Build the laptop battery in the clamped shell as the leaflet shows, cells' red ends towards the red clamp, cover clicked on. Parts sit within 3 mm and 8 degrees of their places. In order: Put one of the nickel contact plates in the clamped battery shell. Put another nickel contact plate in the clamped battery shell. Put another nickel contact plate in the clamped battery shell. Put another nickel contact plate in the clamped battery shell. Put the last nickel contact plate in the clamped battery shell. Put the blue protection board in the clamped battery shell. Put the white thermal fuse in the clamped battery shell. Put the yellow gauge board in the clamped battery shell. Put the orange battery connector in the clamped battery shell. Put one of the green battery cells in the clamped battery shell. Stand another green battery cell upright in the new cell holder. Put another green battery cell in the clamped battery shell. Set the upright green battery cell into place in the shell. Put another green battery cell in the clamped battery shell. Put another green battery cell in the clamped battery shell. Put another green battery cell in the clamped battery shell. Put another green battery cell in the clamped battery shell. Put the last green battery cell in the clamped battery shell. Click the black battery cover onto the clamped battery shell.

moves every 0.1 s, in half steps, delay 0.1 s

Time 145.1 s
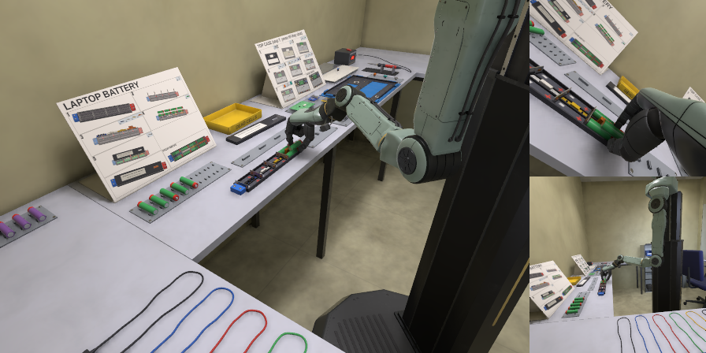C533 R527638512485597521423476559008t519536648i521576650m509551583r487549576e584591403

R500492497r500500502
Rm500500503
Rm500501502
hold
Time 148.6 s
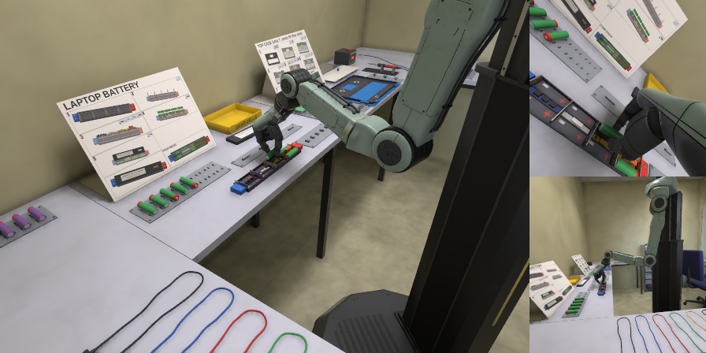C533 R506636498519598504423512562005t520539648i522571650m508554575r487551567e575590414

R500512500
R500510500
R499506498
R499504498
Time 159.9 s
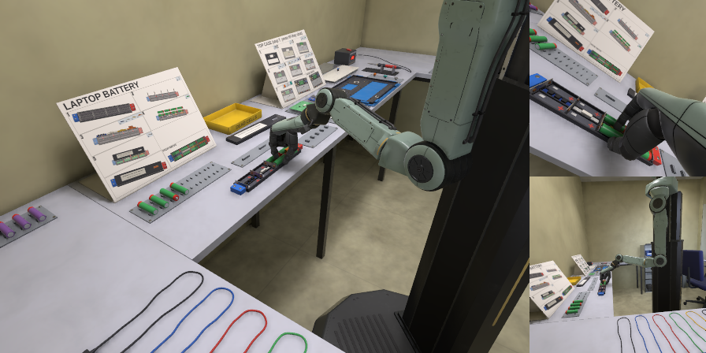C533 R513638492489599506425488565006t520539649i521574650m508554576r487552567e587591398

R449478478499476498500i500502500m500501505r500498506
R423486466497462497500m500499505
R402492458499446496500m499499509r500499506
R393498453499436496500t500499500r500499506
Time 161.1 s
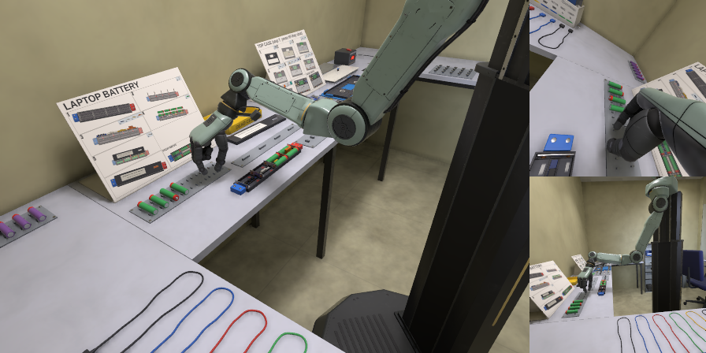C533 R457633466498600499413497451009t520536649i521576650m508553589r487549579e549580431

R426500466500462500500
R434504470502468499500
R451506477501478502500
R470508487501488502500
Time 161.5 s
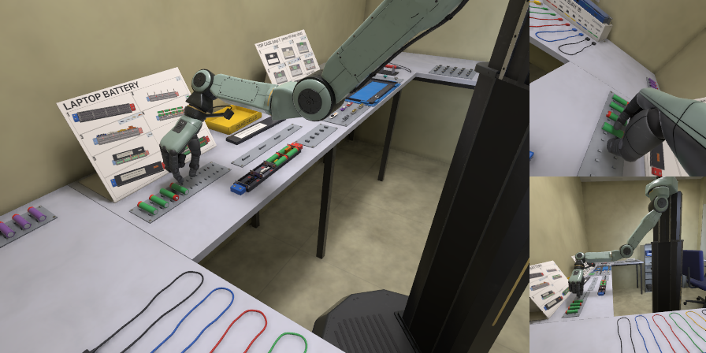C533 R441634458500600499432499427009t520536649i521576650m508553589r487549579e529567438

R486508493500494500500
R496506498
R500504500
hold
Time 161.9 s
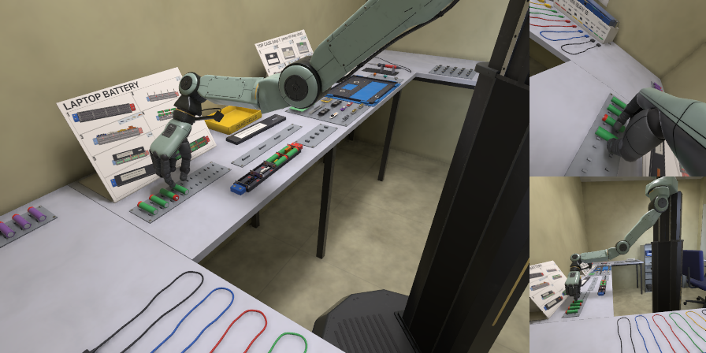C533 R437635456500600499437499423009t520536649i521576650m508553589r487549579e524562439

hold
hold
hold
R500510500
R499520498501500502500
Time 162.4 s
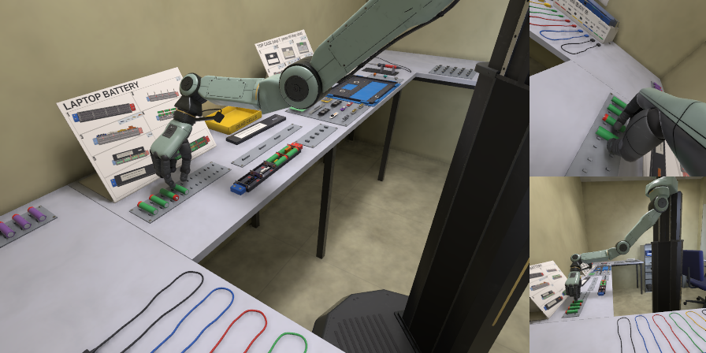C533 R437636456500600499437499423009t520536649i521576650m508553589r487549579e524562439

R499522498
R499518498
R498512501
R500508500
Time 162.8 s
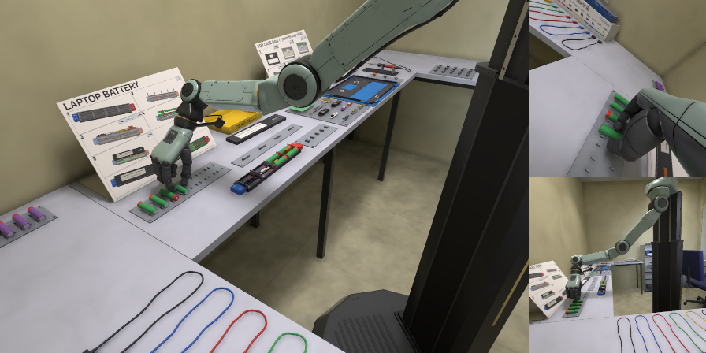C533 R436640456499600499437499423009t520536649i521576650m508553589r487549579e523561439

Ri499501500
hold
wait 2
Rt499503500i500497500
Rt500505500i501495500
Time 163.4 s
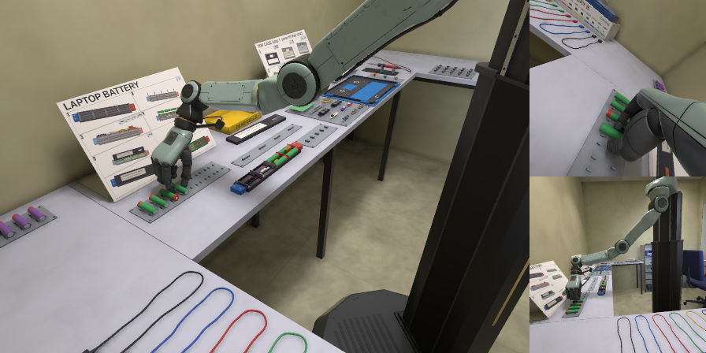C533 R436641456499600500437499423009t520536649i521575650m508553589r487549579e523561440

hold
Rt500502500i500499500
Rt500505498i500495498m500500499
Rt501510497i502490497m500500496r500500497
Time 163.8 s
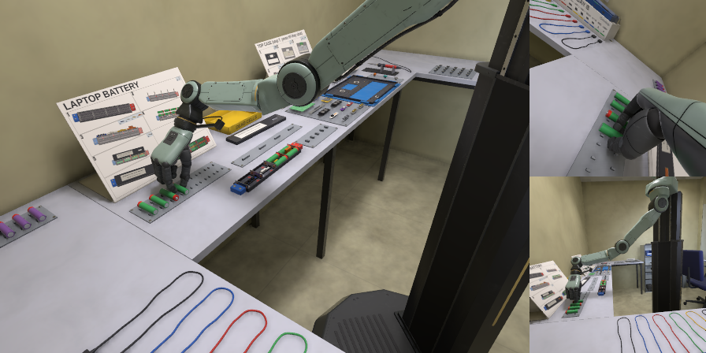C533 R436641456499600500437499423005t520538649i521573651m508553589r487549579e523561440

Rt501514495i502486495r500500496
Rt501514496m500500496
R500494500i502487496m500500496r500500497
R500480500m500500496r500500497
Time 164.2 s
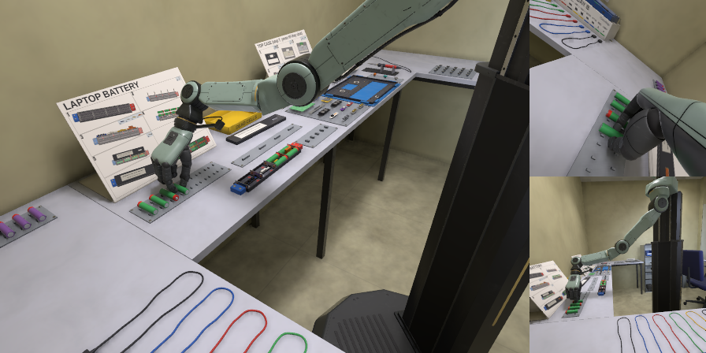C533 R436641456499600500437499423003t519540648i521571650m508553585r487549576e523561440

R505468503500504500500m500500496r500500497
R518466508500514500500m500500496r500501497
R530470511502522499500t502513496r500501497
R544480517502530499500m500500497r500501497
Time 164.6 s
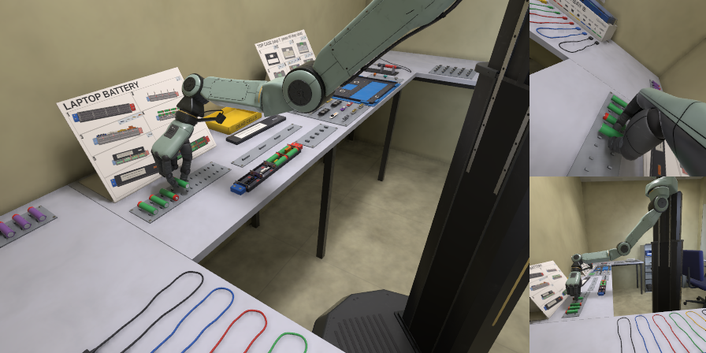C533 R438635457499600500433499426004t519540648i522571650m508553580r487549572e527565438

R551488522503536500500
R558492524503540497500m500501497r500501498
R566496530505550496500
R570500532505558496500
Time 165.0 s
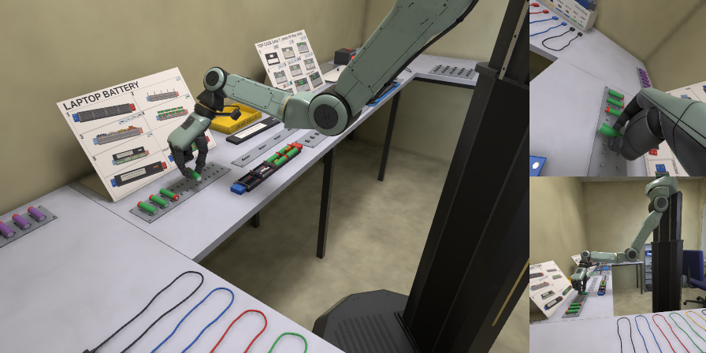C533 R449631461500600502416501446004t519540648i522571650m508553577r487550569e542577432

R574502534506562495500r499501499
R577502534505566493500
R578502535505568493500
R580500537505568493500
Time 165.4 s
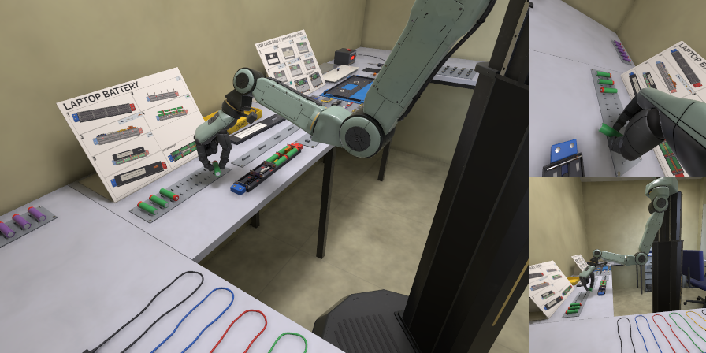C533 R465631469505600504401505491004t519540648i522571650m508554576r486551568e559586422

R582500540503568492500
R584502541502566490500
R577506537502558493500
R567510532500546494500
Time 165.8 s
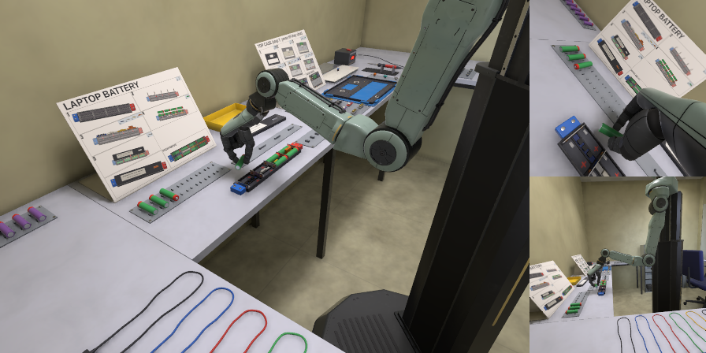C533 R482631477510599502407509536004t519540648i522571650m508554576r486552567e570590414

R547514523500530494500
R527518513502516496500
R514516507
R503510503
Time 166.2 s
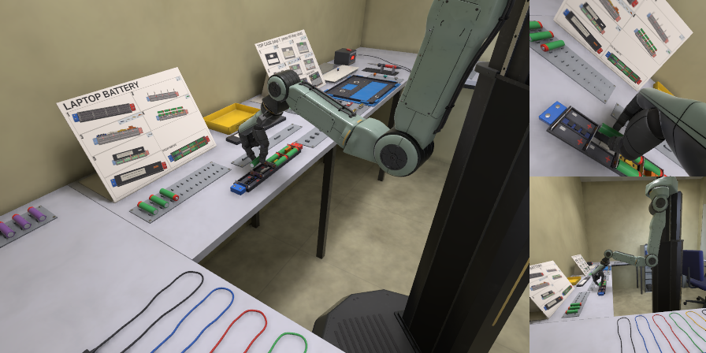C533 R495634483514599498423512563004t519540648i522571650m508554576r486552567e575590411

hold
hold
hold
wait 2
R500504500500504500500
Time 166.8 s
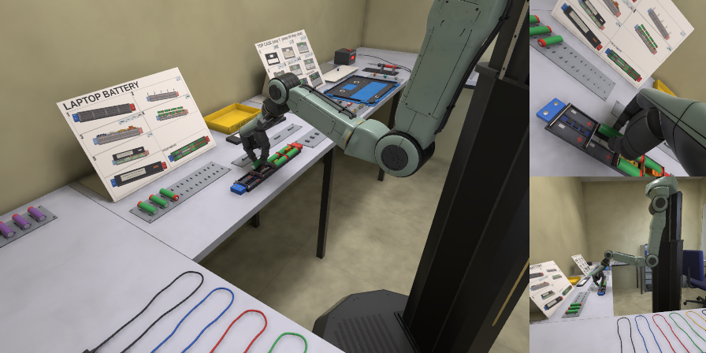C533 R495635483514599499424512563004t519540648i522571650m508554576r486552567e575591411

R501510502500508500500
R501512502
R500512500t503513496
R500510500
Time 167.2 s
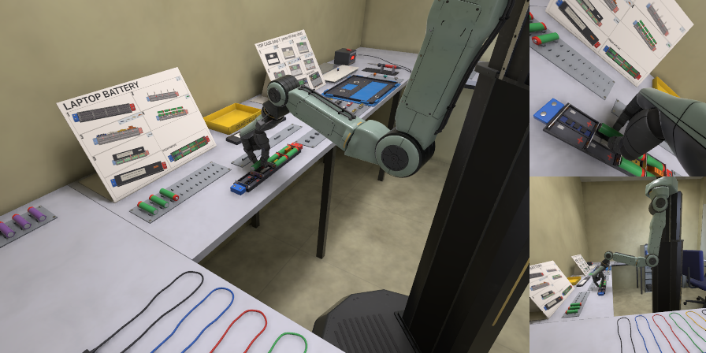C533 R495637483514599498426512566004t519540648i522571650m508554576r486552567e575591411

R500506500
R499504498
hold
hold
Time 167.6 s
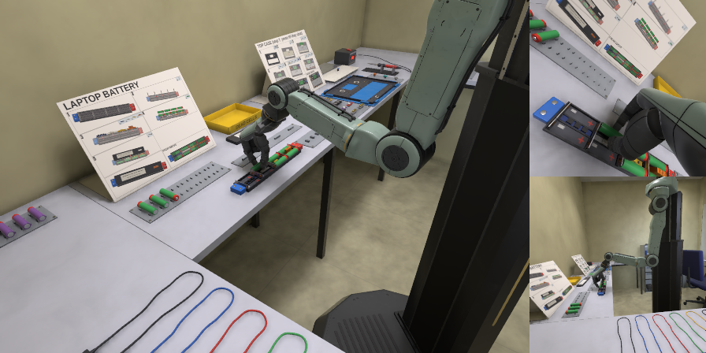C533 R495639483514599498426512566004t520540648i522571650m508554576r486552567e575591410

R500500500
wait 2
Rt501510497i501490497
Rt500503499i500497499
Rt500499500i500501500
hold
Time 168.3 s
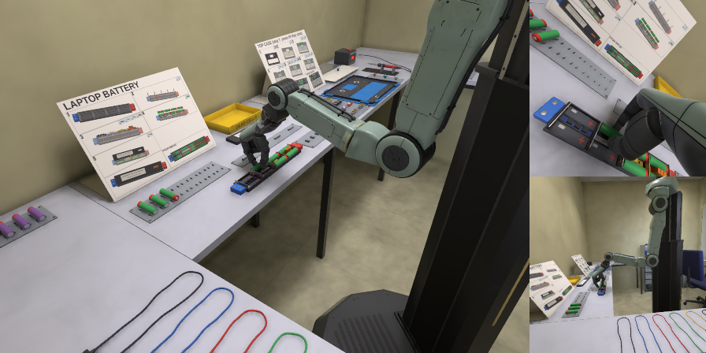C533 R495639483514599498426512566005t520539648i521572650m508554576r486552567e575591410

Ri500501500
Rt500499500
Ri500502500
hold
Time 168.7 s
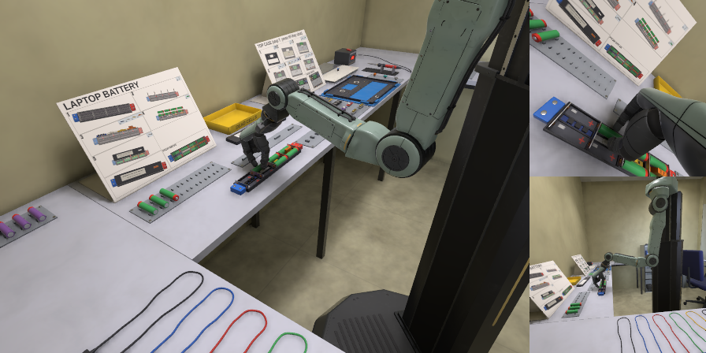C533 R495639483514599498426512566006t520538648i521573650m508554576r486552567e575591410

R500498500t500499500i500502500m500499503r500499503
R500488500m500499505r500499506
R497476497500502500500i499501500m500499509r501499506
R482472489497510503500m500499508r501499507
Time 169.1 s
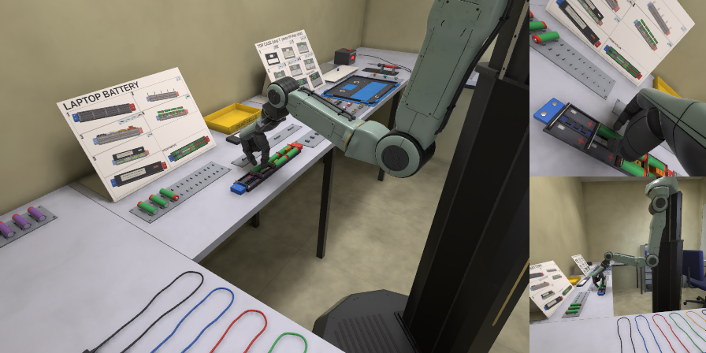C533 R495637483514599498426512566008t520537648i521576650m508553580r486550572e575591410

R465478480497522505500t500499500m500501505r500499506
R445486471497534508500m500500503r500498505
R432494464496544511500m500500503
R429498461496548514500
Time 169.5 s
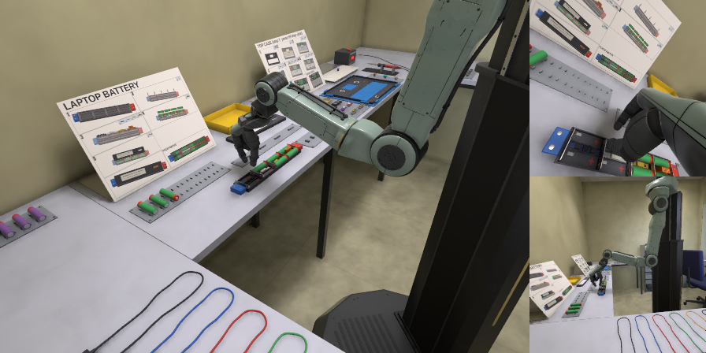C533 R485633478508599493441510580009t520536648i521576650m508553587r486548579e572590411

R435498461497548515500m500500502
R439498463499550514500
R440500465500550516500
R441500466500550516500
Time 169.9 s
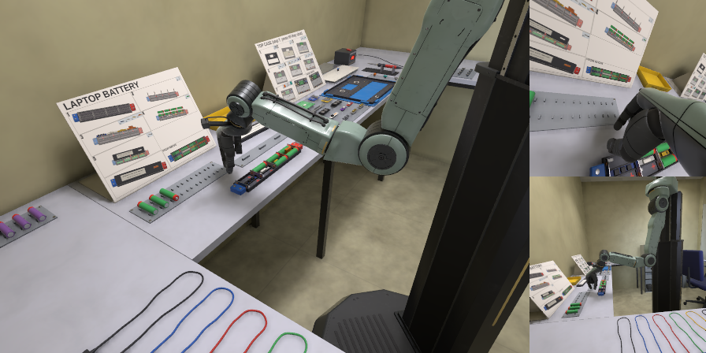C533 R470633469494599492474507596009t520536648i521576650m508552589r487548580e564589411

R442500463502550514500
R440500462505552515500
R438500462506552513500
R438500462506548513500
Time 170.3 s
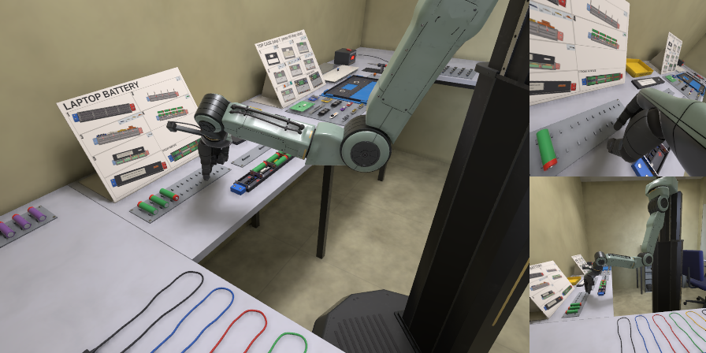C533 R458633462482598498508504600009t520536648i521576650m508552589r487548580e553586410

R439502463506544510500
R441502466508542509500
R444500466507538508500
R451502468505532506500
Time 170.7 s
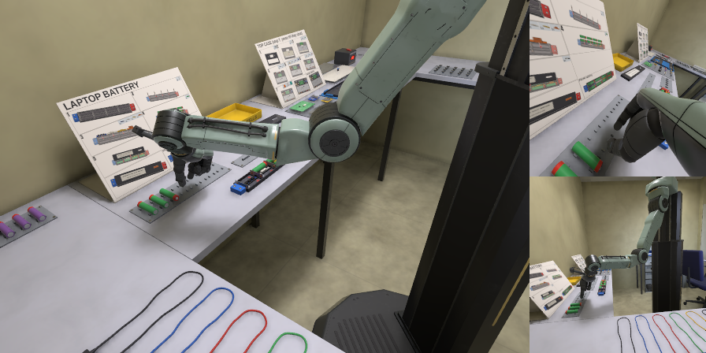C533 R443633453474596513546500589009t520536648i521576650m508552589r487548580e535578407

R455502473505526506500
R463504479504520505500
R473508484501514502500
R484508490500508500500
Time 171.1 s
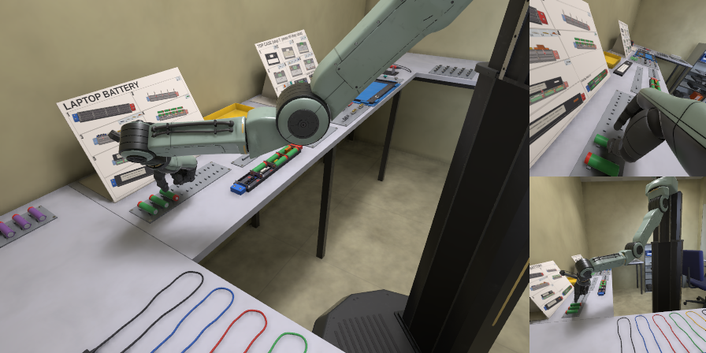C533 R434634448474594522562498579009t520536648i521576650m508552589r487548580e518567405

R493506495
R500504497
R502502499
hold
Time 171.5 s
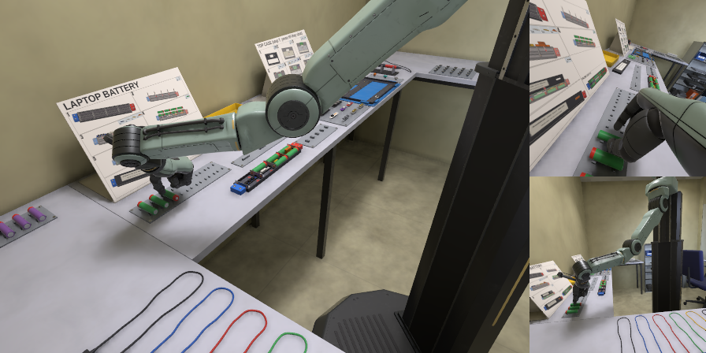C533 R432636447475594523564498577009t520536648i521576650m508552589r487548580e513562404

hold
hold
R501500502
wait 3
R498510501500500503500
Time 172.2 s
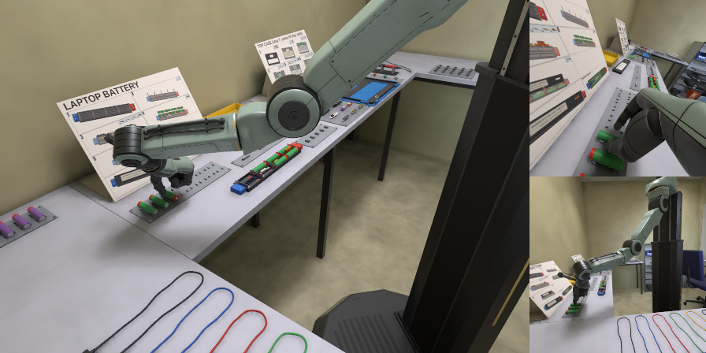C533 R432636447475594523564498577009t520536648i521576650m508552589r487548580e514562404

R498520501
R500522500
R500516500
R500512500
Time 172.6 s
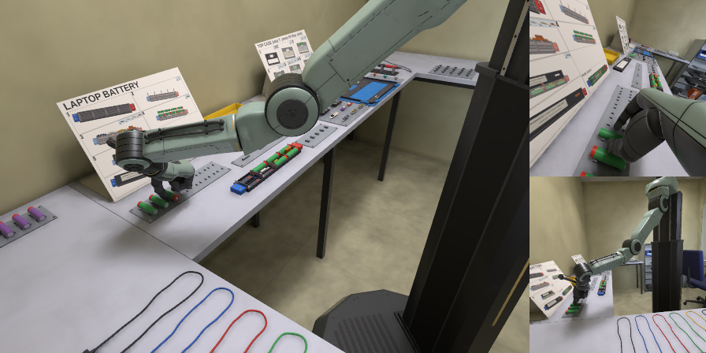C533 R432639447474594523564499577009t520536648i521576650m508552589r487548580e513561404

R500508500
hold
R500502500t499499501
hold
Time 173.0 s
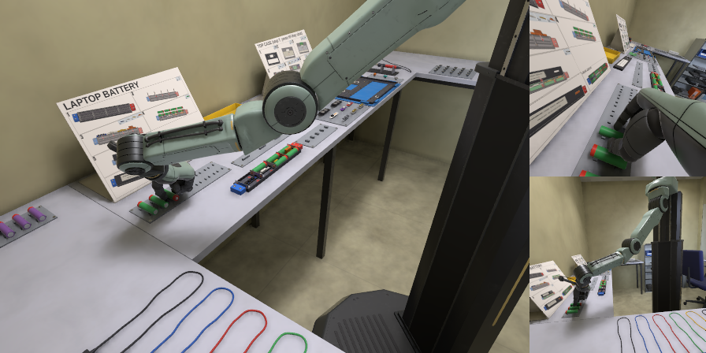C533 R432641447474594522564499577008t520537648i521576650m508552589r487548580e512561404

Rt499498501
hold
Rt499501500i500499500
Rt500505500i501495500
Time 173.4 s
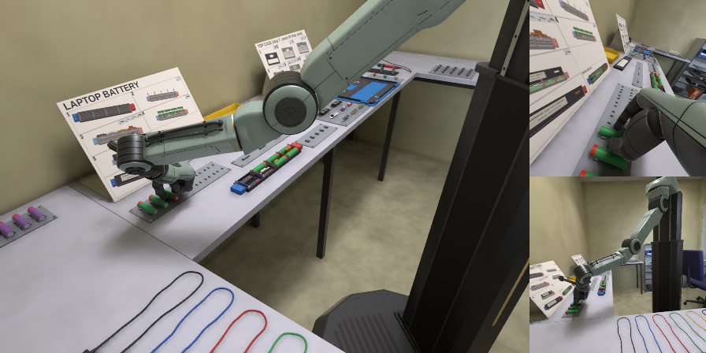C533 R432641447473594522564500577008t520537649i521576650m508552589r487548580e512561404

hold
Rt500505500i501495500
Rt500504499i500496499
Rt500509497i501491497m500500497r500501497
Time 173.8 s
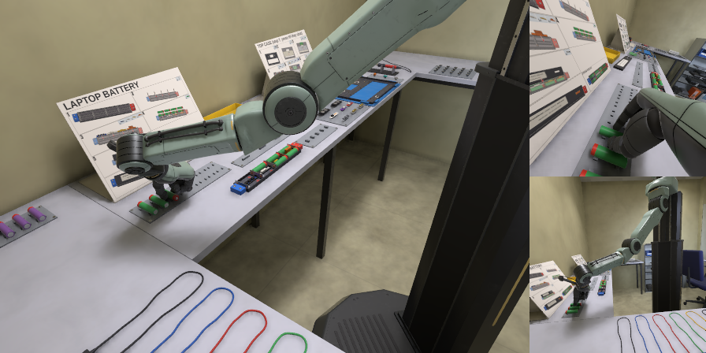C533 R432641447473594522564500577004t520539649i521573651m508552589r487548580e512561404

Rt501514495i502487495m500500496r500500496
Rt501515495
R501500502i502487496m500500496r500500497
R501488502m500500496r500500497
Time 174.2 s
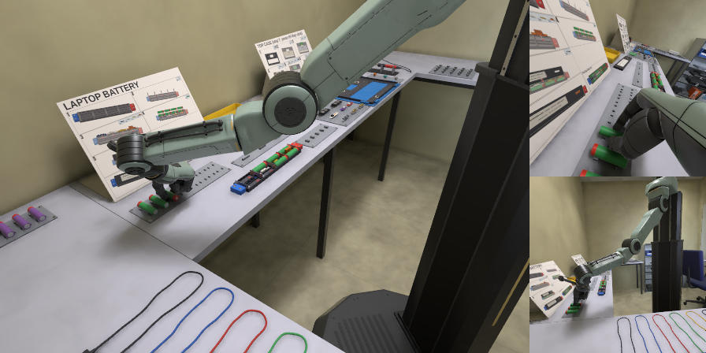C533 R432641447473594522564500577003t520540649i521572650m508552585r487548576e512561404

R503472500t501513497i502489497m500500496r500500497
R511468504502494499500t501508498i501493498m500500496r500501497
R521472509502486499500m500500496r500501497
R527476513502484499500t501510497i501491497m500500496r500501497
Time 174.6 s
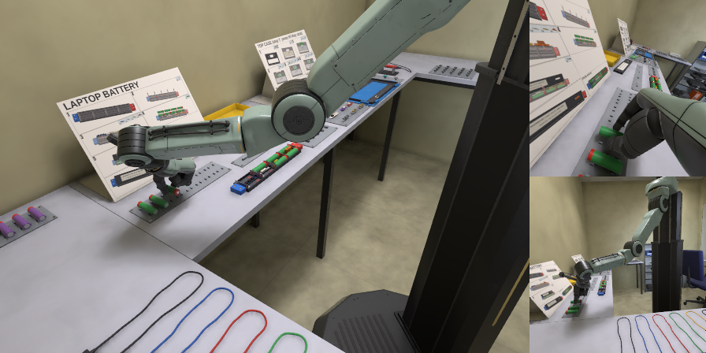C533 R433636448474594522562499578003t519540649i522572650m508553581r487549572e516565404

R536484517502480499500t501511497i501489497m500501497r500501497
R545492522502474499500t502513496i502488496
R551496522502472499500t502514496i502487496m500501499r500501498
R554494522502472499500t502515495i502486495r500502499
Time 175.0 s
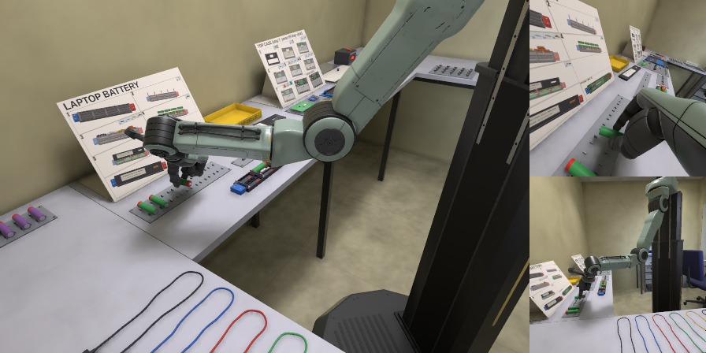C533 R442632452471594517546498589003t519540649i521572650m508554576r486550568e532576405

R560496527503464497500
R566500530503456497500
R570502532504454499500
R570500532504452499500
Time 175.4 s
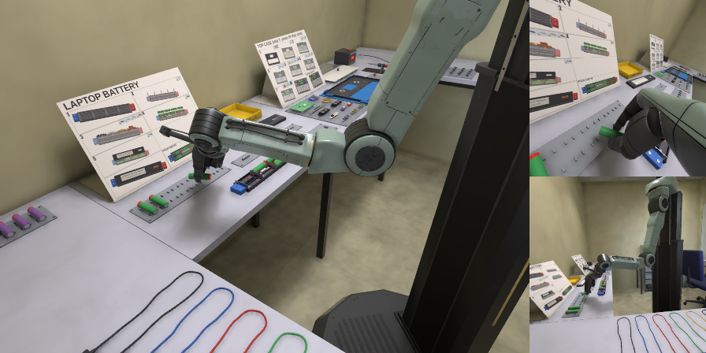C533 R456631458469595509518496598003t519540649i521571650m509554576r486552568e553586406

R569500530504450499500
R567500529504452499500
R560502527504458499500
R554500525504462502500
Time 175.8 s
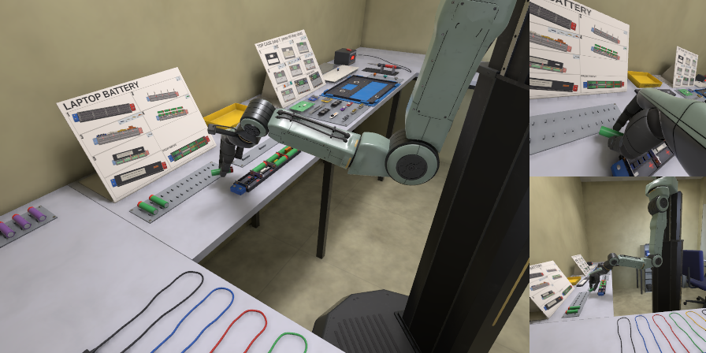C533 R471631464469595500480494598003t519540649i521571650m509554576r486552568e576591404

R552500524503464500500
R554500522504464499500
R551500522506466500500
R551500522504468502500
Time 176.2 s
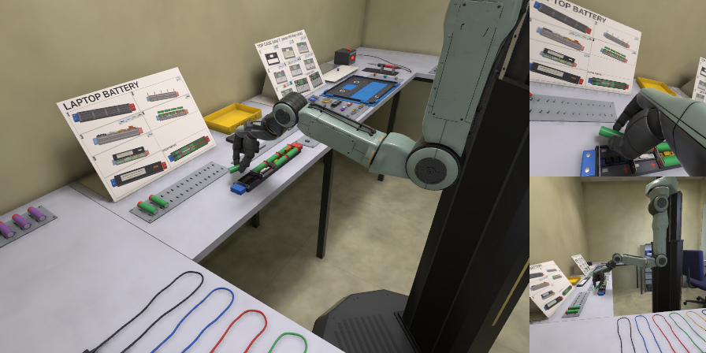C533 R482631469470595493453491588003t519540649i521571650m509554576r486552568e587591400

R552502524503468500500
R554502525503468500500
R559506525503468500500
R559510525503470500500
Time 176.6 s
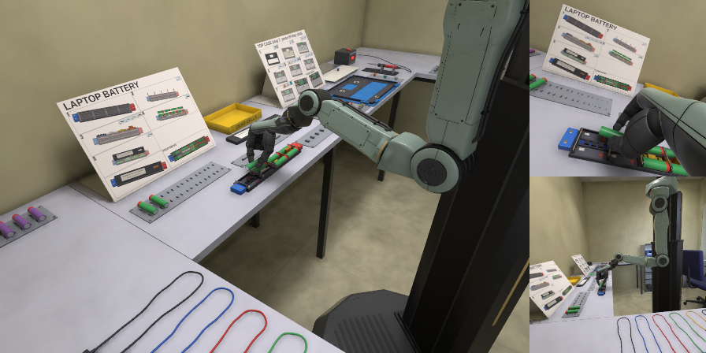C533 R495632475471595488433489573003t519540649i521571650m509554576r486552568e589591396

R543514519502478499500
R523516512502486499500
R510514505
R503510500
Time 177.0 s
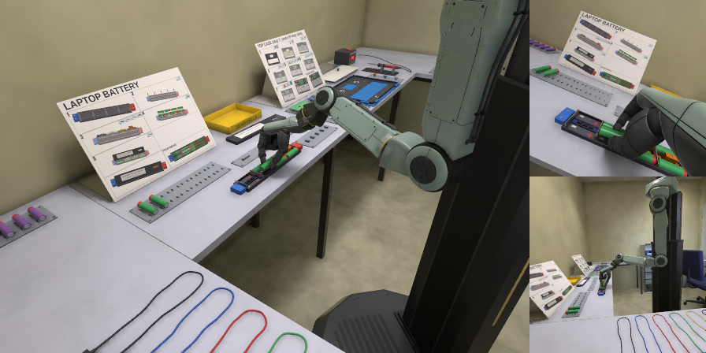C533 R503635478472595486423487562003t519540649i521571650m509554576r486552568e587591397

Rt502513497i502489497
Rt502508498i501493498m500500499
Rt502507498i501495498m499500500
Ri501494498m500500501r500499501
